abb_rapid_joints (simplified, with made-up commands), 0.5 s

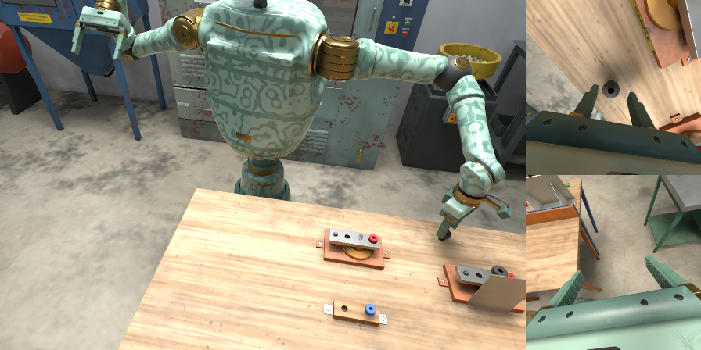R joints 0 65 59 143 -129 124 -26, 320 -373 409, 71 19 -68, 33 -94 8, 110. L joints 99 118 -123 92 -114 73 17, 141 659 51, 0 0 -100, 88 -47 0, 52. Torso joints 404. Base. Camera 912 454 750, -68 -34 -65, -46 89 2
T_ROB_R: MoveAbsJ [0.1,65.2,58.9,143.0,-128.6,123.8,-25.8], v10, fine, tool0;
T_ROB_R: g_MoveTo 110.0;
T_ROB_L: MoveAbsJ [99.2,118.1,-122.8,92.1,-113.9,72.7,17.1], v10, fine, tool0;
T_ROB_L: g_MoveTo 51.6;
Set_torso [404.0];
Set_base [0.0,0.0,0.0];

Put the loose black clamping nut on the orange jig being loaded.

T_ROB_R: MoveAbsJ [0.1,65.2,59.0,143.0,-128.6,123.8,-25.8], v10, fine, tool0;
T_ROB_L: MoveAbsJ [101.2,117.0,-127.9,89.5,-112.2,68.6,17.8], v50, fine, tool0;
